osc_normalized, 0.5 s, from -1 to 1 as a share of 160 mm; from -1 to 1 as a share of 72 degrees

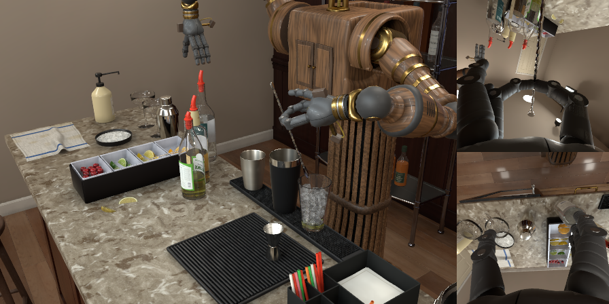R 435 -370 358, 0 0 -100, 0 100 0, 126, tips 0 -75 145, 23 74 147, 0 74 147, -23 74 147. L 564 360 356, 39 -88 -28, 87 45 -21, 0, tips 0 10 129, 23 -78 145, 0 -4 131, -23 -78 144. Camera 1259 1251 762, -47 -79 -41, -85 52 -4

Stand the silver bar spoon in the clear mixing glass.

[0.000, 0.000, 0.000, 0.000, 0.000, 0.000, -1.00, 0.000, 0.000, 0.000, 0.000, 0.000, 0.000, 0.000, 0.000, 0.000, 0.000, 0.000, 0.000, -0.106, 0.046, -0.294, -0.078, -0.045, -0.103, 0.99, 0.000, 0.000, 0.000, 0.000, 0.000, 0.000, 0.000, 0.000, 0.000, 0.000, 0.000, 0.000]
